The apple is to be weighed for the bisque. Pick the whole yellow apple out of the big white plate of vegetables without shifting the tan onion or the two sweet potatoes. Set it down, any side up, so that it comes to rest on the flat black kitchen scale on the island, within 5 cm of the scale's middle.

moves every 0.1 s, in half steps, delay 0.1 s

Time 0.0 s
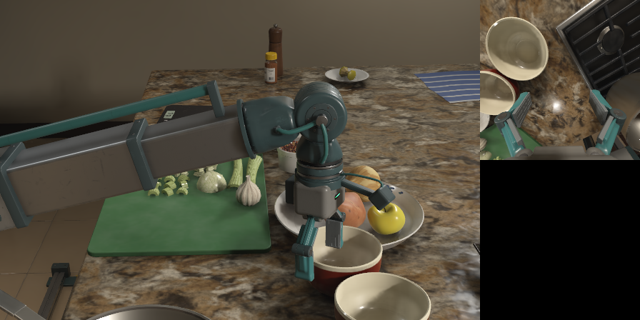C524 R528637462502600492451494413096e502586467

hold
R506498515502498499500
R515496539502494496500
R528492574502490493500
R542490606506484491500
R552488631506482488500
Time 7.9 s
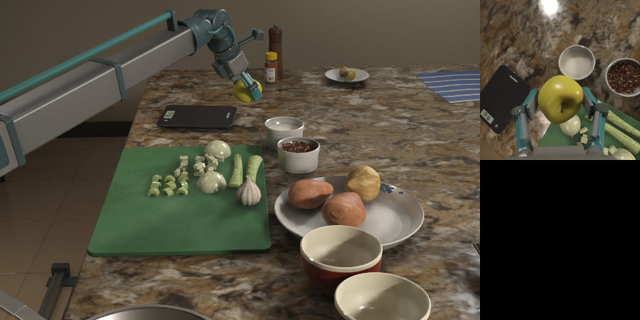C524 R500643678537585537556511418071e464597637

R397504645505480494500
R396510644504480492500
R399522641504482492500
R402536636502484493500
R415554619
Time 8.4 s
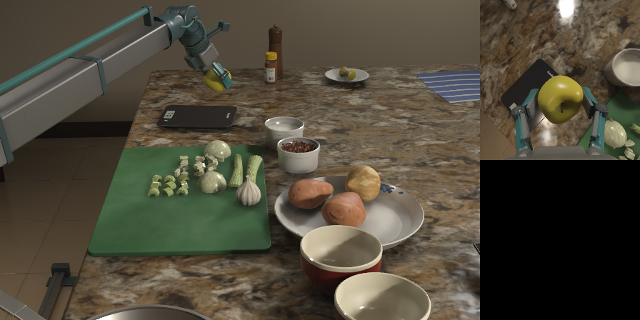C524 R480645706536583543566510426071e447601659

R429566599502494499500
R450570570
R467568545
R482548523
hold
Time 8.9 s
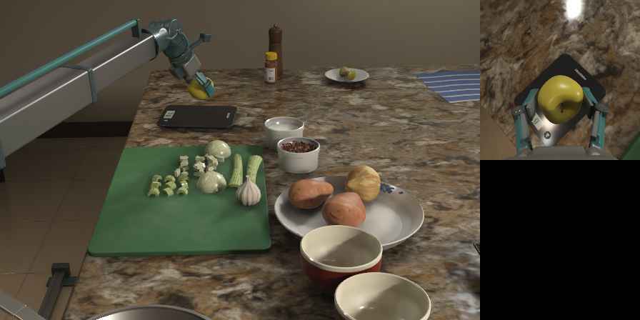C524 R470658720536582545568510428071e439613672

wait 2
R500500500
hold
R498502501
R495512506
R488526511
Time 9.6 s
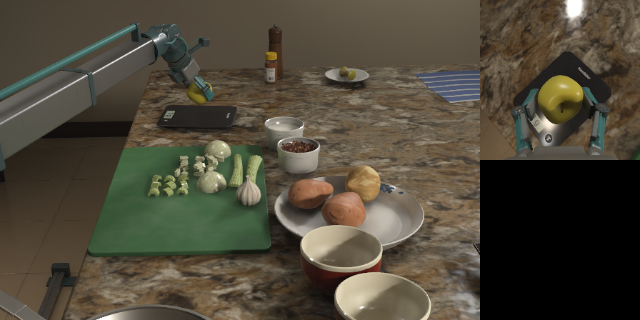C524 R469660721536582545568510428071e438615673

R487538512
R488542511
R492540509
R495536504
R497530502
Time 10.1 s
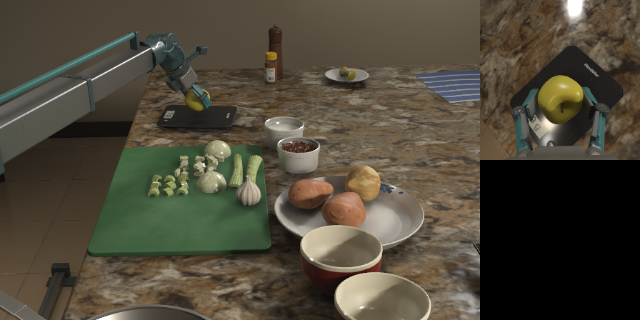C524 R467668723536582545568510428071e436621675

R500522500
R500514500
hold
hold
hold
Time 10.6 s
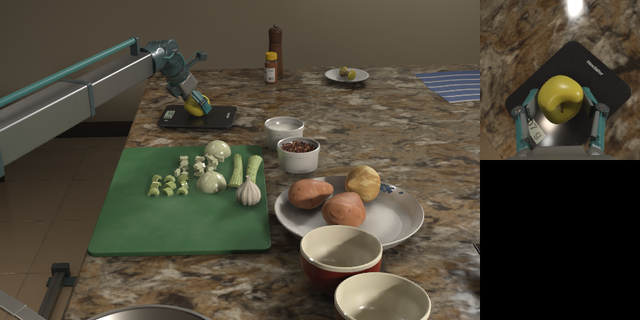C524 R467671723536582545568510428071e436624675

R500502500500500500525
hold
hold
hold
hold
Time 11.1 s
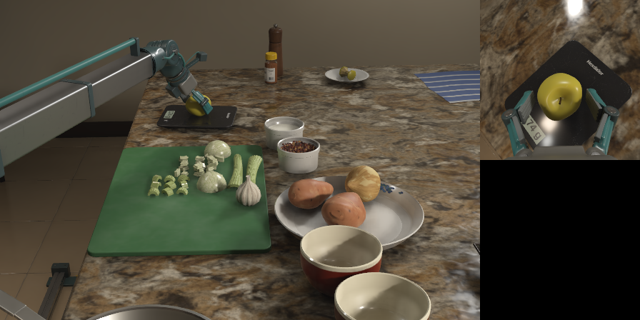C524 R467671723536582545568510428096e436624675

hold
R496488495
R493468488
R485440476
R476416465
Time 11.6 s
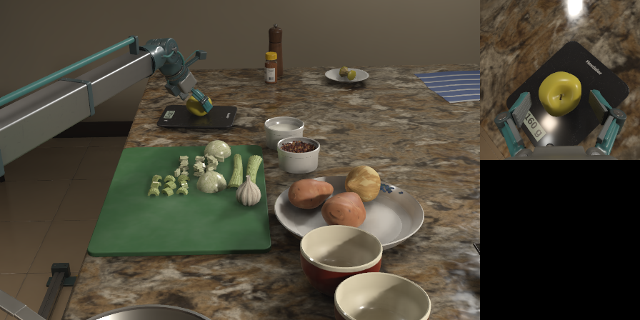C524 R466669722536582545568510428096e436623674

R469400458
R464394452
R464396452
R464404452
R469426463
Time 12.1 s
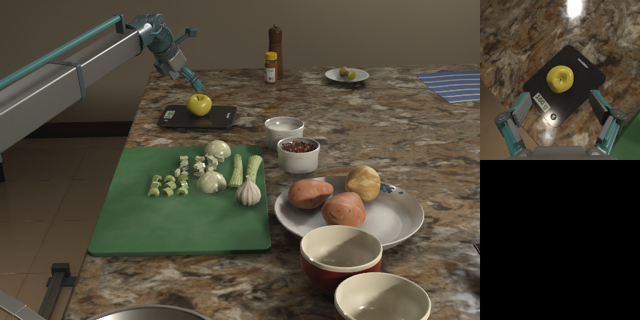C524 R460647713536582545568510428096e429603665

R480454477
hold
hold
hold
hold
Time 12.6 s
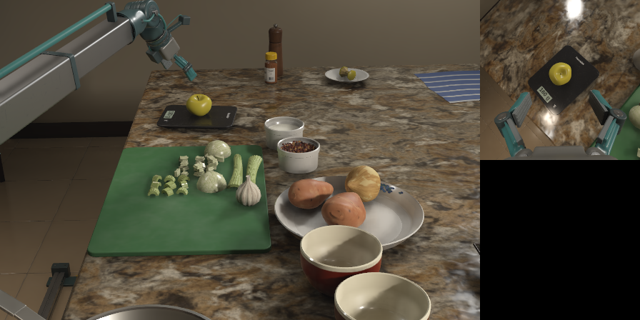C524 R457642710536582545568510428096e427598662

hold
hold
hold
hold
hold
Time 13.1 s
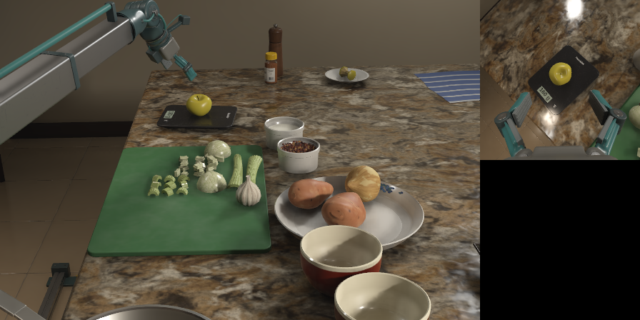C524 R457642710536582545568510428096e427598662

hold
hold
hold
hold
hold
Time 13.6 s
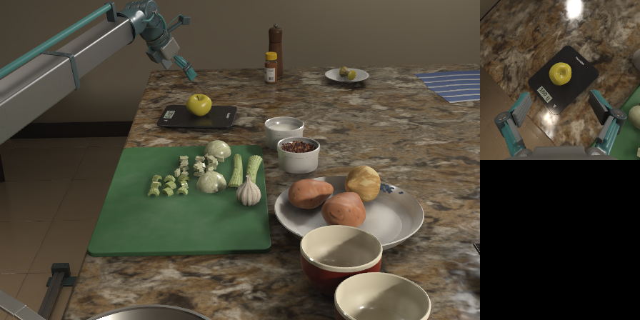C524 R457642710536582545568510428096e427598662

done
